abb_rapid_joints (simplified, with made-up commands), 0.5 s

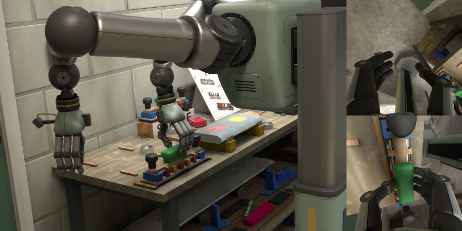R joints 106 9 -120 109 -56 17 7, 394 -10 82, -19 2 -98, -98 0 19, 34, tips 0 -25 143, 23 27 146, 0 27 146, -23 27 146. L joints 130 73 -134 121 -79 7 -105, 414 397 156, 0 -2 -100, 50 -87 2, 50, tips 0 34 145, 23 -33 147, 0 -34 147, -23 -33 147. Torso joints 786. Base. Camera -567 1221 585, 60 -76 -25, -79 -60 -6
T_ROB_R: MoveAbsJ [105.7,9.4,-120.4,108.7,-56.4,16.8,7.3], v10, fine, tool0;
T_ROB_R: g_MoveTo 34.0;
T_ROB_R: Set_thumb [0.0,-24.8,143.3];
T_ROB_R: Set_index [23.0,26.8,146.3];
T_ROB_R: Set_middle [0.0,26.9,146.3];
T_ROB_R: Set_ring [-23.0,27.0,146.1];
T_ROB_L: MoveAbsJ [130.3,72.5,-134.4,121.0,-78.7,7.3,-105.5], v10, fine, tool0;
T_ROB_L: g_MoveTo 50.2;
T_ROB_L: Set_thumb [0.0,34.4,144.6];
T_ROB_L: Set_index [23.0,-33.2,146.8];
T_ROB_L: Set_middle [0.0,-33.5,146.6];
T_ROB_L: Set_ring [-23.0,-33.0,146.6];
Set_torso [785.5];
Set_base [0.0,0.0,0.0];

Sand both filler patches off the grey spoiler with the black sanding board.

T_ROB_R: MoveAbsJ [107.8,10.7,-118.7,110.9,-57.5,17.9,8.4], v40, fine, tool0;
T_ROB_R: g_MoveTo 19.2;
T_ROB_R: Set_thumb [0.0,5.3,129.3];
T_ROB_R: Set_index [23.0,7.2,141.1];
T_ROB_R: Set_middle [0.0,7.3,141.1];
T_ROB_R: Set_ring [-23.0,7.3,140.3];
T_ROB_L: MoveAbsJ [130.5,72.8,-134.4,121.4,-78.9,7.1,-105.3], v10, fine, tool0;
T_ROB_L: g_MoveTo 50.4;
T_ROB_L: Set_thumb [0.0,34.0,144.6];
T_ROB_L: Set_index [23.0,-33.7,146.7];
T_ROB_L: Set_middle [0.0,-33.2,146.6];
T_ROB_L: Set_ring [-23.0,-33.3,146.5];
Set_base [0.0,-0.2,0.0];
